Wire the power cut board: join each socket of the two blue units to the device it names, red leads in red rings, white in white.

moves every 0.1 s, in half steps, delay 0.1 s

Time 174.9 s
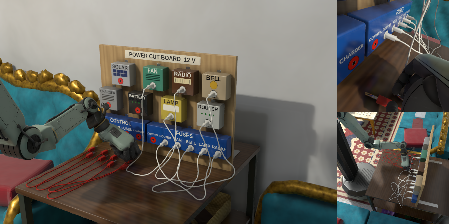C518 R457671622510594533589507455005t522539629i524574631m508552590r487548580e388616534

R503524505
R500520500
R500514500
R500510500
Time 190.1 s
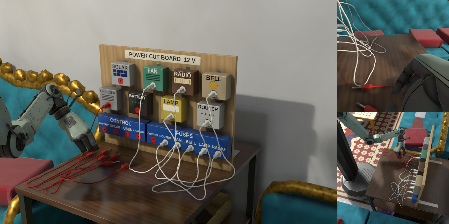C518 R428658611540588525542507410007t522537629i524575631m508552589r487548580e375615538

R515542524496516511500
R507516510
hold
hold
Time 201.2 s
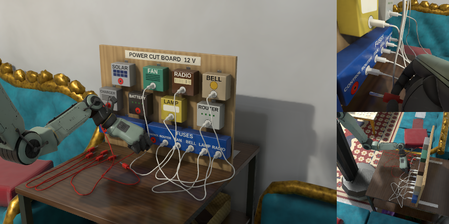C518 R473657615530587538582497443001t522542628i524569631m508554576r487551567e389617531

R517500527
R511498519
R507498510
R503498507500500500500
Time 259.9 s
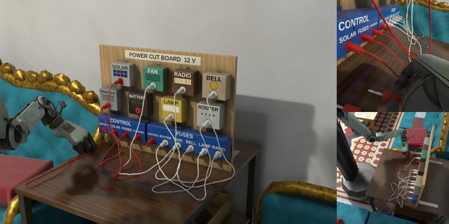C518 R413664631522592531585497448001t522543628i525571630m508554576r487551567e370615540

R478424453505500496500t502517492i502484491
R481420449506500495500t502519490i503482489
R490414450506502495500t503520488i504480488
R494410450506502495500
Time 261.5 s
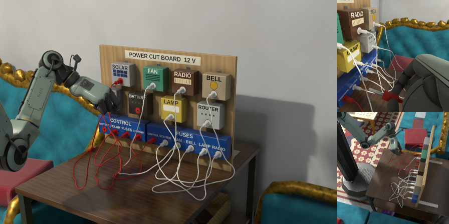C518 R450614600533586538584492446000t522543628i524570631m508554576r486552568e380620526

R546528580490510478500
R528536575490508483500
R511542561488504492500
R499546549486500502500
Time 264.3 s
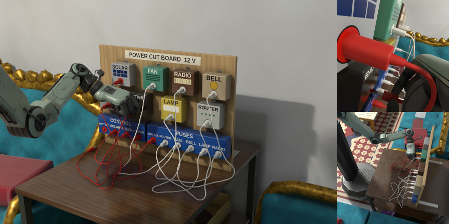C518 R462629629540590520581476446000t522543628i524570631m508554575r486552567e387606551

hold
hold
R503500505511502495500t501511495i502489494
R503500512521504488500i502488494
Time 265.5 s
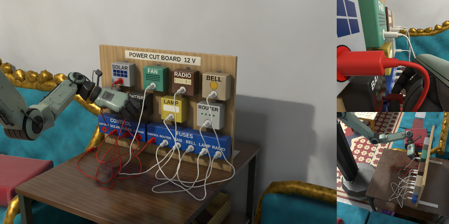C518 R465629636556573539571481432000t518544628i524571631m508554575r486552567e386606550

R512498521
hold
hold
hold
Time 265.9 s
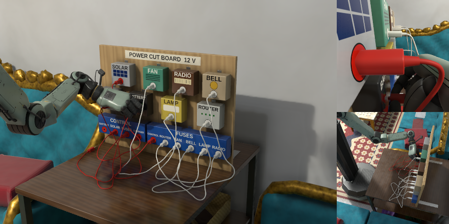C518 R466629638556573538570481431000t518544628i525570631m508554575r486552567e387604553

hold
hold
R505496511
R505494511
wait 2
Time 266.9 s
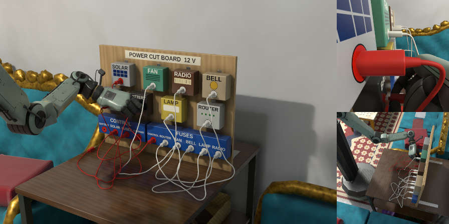C518 R466629638556574538570481431000t517544628i525570631m508554575r486552567e387604553

hold
R502490510
R501492511
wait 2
R503496505t507521488i504479487m500500502r500500501
R501500502t506510494i502489493m500500504r500498505
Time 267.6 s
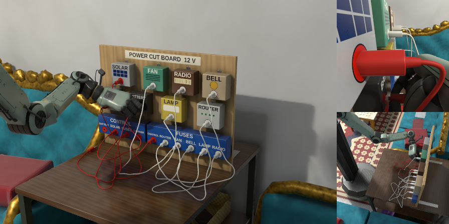C518 R466629638556573538570482431000t518544628i525570631m508554575r486552567e386604552

R500500500t505498499i500501499m500499510r500499506
R500500500500498500500t504493501i499506500m500499508r500497509
R495500489504488500500t504493500i499506500m500499507r500498510
R488504475508480498500t502494501i499505500m500500505r500499509
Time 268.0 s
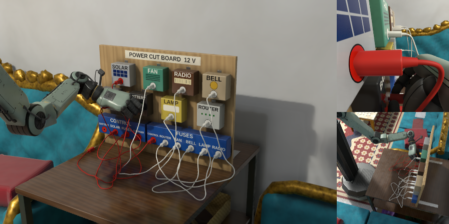C518 R466628638556573540572482433005t522539628i524575631m508553584r487549575e386607549

R485504467510476498500t500498500i499502500m499500506r500500507
R487502468510476498500i500499500m499501508r500500501
R491500480506486499500r500500498
Rm500500501
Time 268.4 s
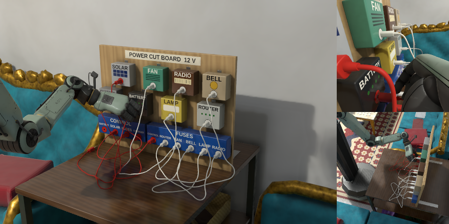C518 R463629631549569553582485444010t522536629i523577631m507553591r487548582e383616535

Rm500500498
Rr500500499
Rm500500498
hold
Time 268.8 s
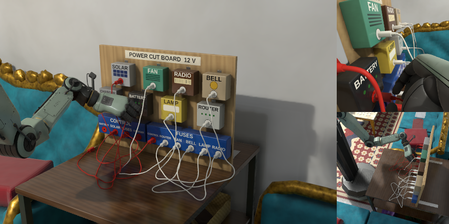C518 R462629632548569554582486445009t522536629i524576630m508553591r487548580e383616535

hold
R501498502500498500500
hold
hold
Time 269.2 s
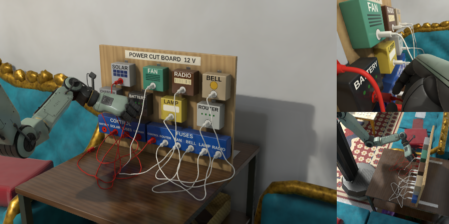C518 R462628632548569554583486445009t522536629i524576630m508553590r487548580e383616535

hold
Rt500503500i500497500
Rt500504500i500495500
Rt500504500
Ri501495500
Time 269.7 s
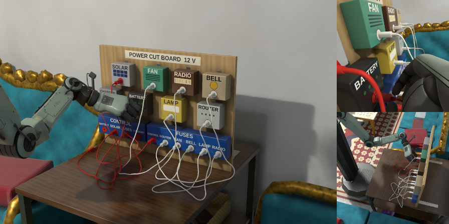C518 R463628632548569554583486445005t522539629i524573631m508552589r487548580e383616535

Rt500502500i501495500
Rt500502500i500498500
Rt500503500i500501499
R501500502t500504500i500501499
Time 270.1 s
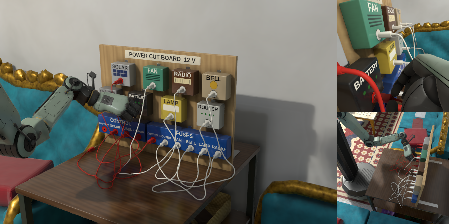C518 R463628632548569554583486445000t522542629i524570631m508552589r487548580e383616535

Rt500504500
Rt500502499i500497499
Rt502511494i502488494m500500497r500500497
Rt503520488i504480489m500500496r500500496
Rt504524485i505477486
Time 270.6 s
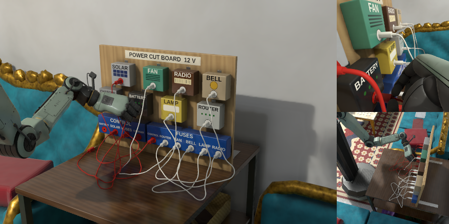C518 R463628632548569554583486445000t522543629i524570631m508553587r487548577e383616535

Ri505477485m500500496r500500497
Rt504525484i505476485m500500496r500500497
Rr500500497
Rm500500496r500501497
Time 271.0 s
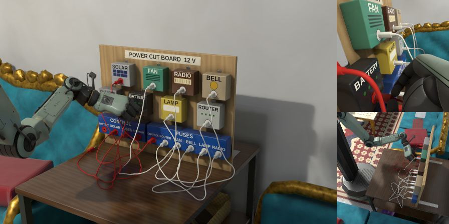C518 R463628632548569554582485445000t522543630i524570631m508553582r487548573e383616535

R500500504i505476484r500501497
R503500512m501500496r500501497
R504500514
R504500514m500501497r500501497
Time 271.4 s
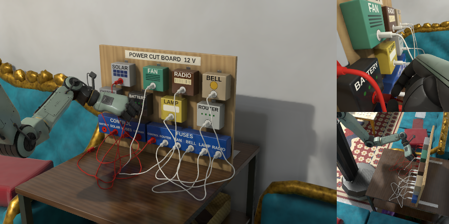C518 R463628632548569554582485445000t522543630i524570631m508553578r487550570e383616536

hold
hold
Rr500501499
R504500514
R506498517
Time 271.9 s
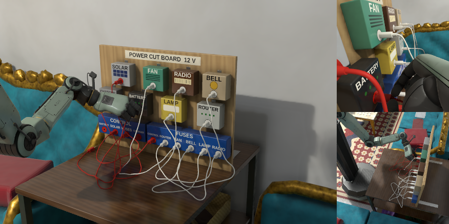C518 R463628632548569554582486445000t522543630i524570631m508554576r487551567e383616536

R507498519
hold
hold
R504500518
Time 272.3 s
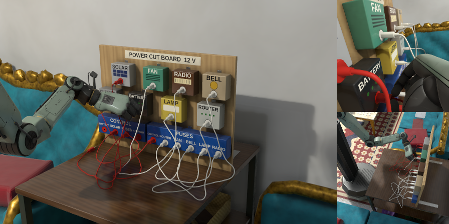C518 R463628633548569554582486445000t521543629i524570631m508554576r487551567e383615537

R506500522
hold
hold
hold
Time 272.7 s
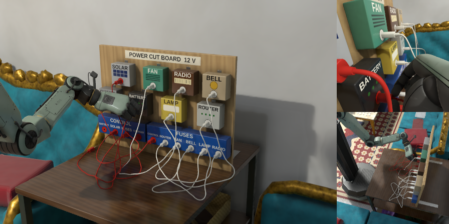C518 R464628633548569554582486445000t519544629i524571632m508554576r487551567e384615537

hold
R502500510t506524485
R501500502t505517490i504482489m500499503r500499503
R500500500t503504497i501495496m500500507r500497508
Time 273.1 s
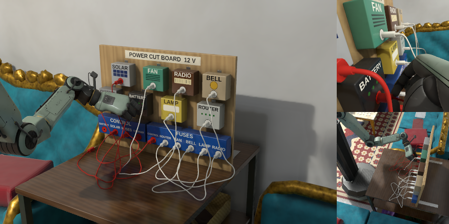C518 R464628633548569554582486445000t520544629i524570632m508553577r487551568e383615537

R497496499498500501500t503496500i500503499m500497510r500497509
R490478487t503495500i500504499m500497507r500498508
R479458468t502494500m500498505r500500506
R465458444t500497500m500501503
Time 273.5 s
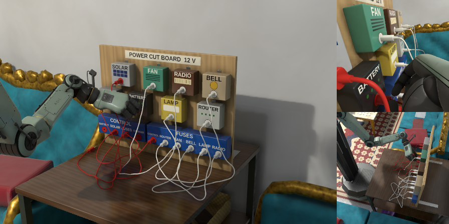C518 R461624630548570554583486445003t523539629i524574631m508550587r487548578e382616535

R455466426m500502503
R449476418t500501500m500502502
R443484416i500499500
R436490424
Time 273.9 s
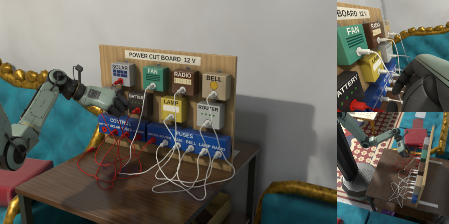C518 R450618613548569554583486446005t523539629i524574631m508552589r487548580e376623521

R429494438
R419506474
R409518509
R408524534
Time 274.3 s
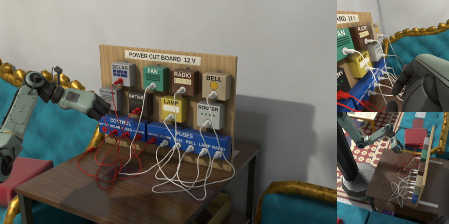C518 R432618606548569554582486445005t523539628i524574631m508552589r487548580e371625513

R410528544
R412528548
R416532546
R426550541496500506500
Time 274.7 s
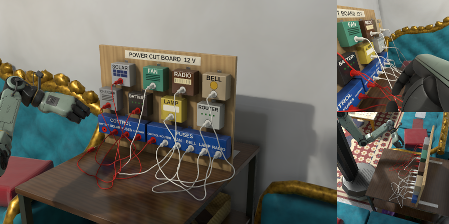C518 R413624616549569554582485445005t523539628i524574631m508552589r487548580e366623519

R442570536490498511500
R461584529487498515500
R475594523486498518500
R483596521484498518500
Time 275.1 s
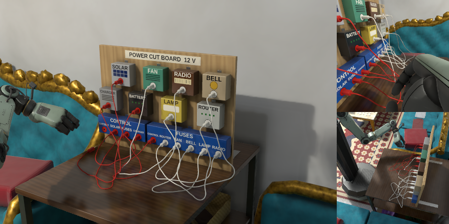C518 R403643622541578547583488446005t523539628i524574631m508552589r487548580e363621525

R490592527482498519500
R509574547483498521500
R527556567483500521500
R536534573484500518500
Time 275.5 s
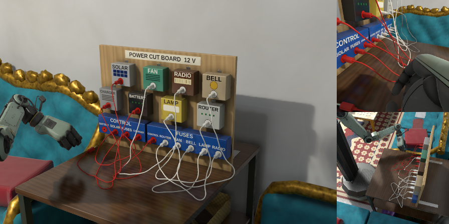C518 R404661632529588537585493448005t523539628i524574631m508552589r487548580e365616538

R542518571487498515500
R533508553490498511500
R515500524
hold
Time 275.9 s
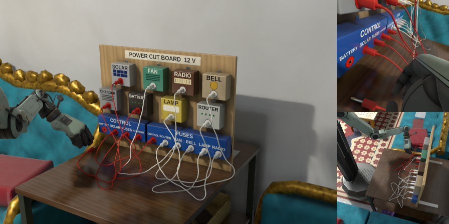C518 R410664643522593530586496448005t523539628i524574631m508552589r487548580e368607552

hold
hold
R514504525502492499500
R526512545502486499500
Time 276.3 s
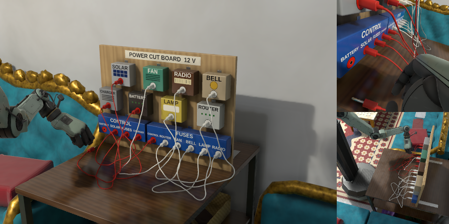C518 R411664645521593531587496451005t523539628i524574631m508552589r487548580e369606553

R522522538
R512532521500496500500
R503538507
R501538502
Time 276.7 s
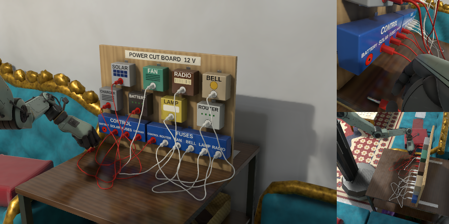C518 R414671650520593532589496455005t523539628i524574631m508552589r487548580e371601559

R500532500
R501522502
R500510500
hold
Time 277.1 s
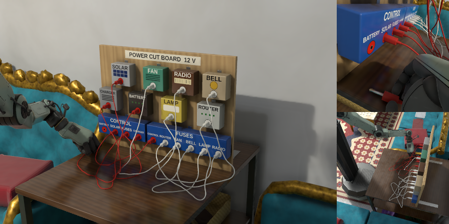C518 R414676651520593532589496455005t523539628i524574631m508552589r487548580e371599561

R499500498
hold
hold
hold
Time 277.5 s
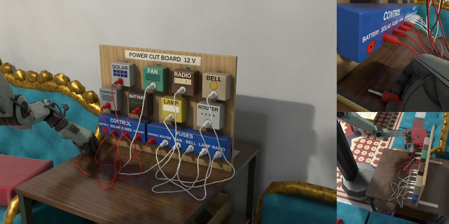C518 R414676650520593532589496455005t523539628i524574631m508552589r487548580e371600560

Rt499502500i500496500
Rt499504500i500495500
Rt500504500i501495500
Rt501503499i501497498r500500499
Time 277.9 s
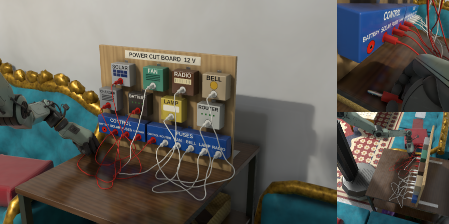C518 R414676650520593532589496455002t522541629i524571632m508552589r487548580e371600560

Rt502510494i502489493m500500497r500500497
Rt502518489i503483488m500500496r500500496
Rt503520489i504481489
Ri503480489m500500496r500500496
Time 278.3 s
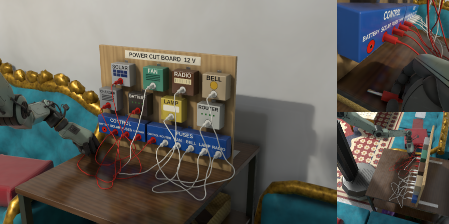C518 R414676650520593532589496455000t523542628i527570630m508552586r487548576e371600560

Rt502518491i501482490m500500496
Rt502514493i503486492m500500496r500500497
Rt501510496i502490495m500500496r500501497
R500494500t501508496i501491495m500500496r500501497
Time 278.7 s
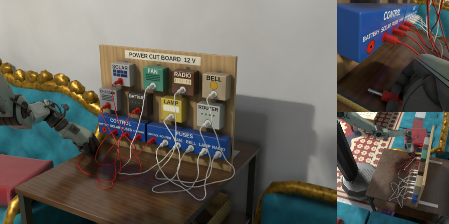C518 R414676650520593532589496455000t523542628i527570631m508553581r487549573e371600560

R500484500r500501497
R497468495m500500497r500501497
R496452486
R494440478502504499500t502510495i502490495m500501498r500501498
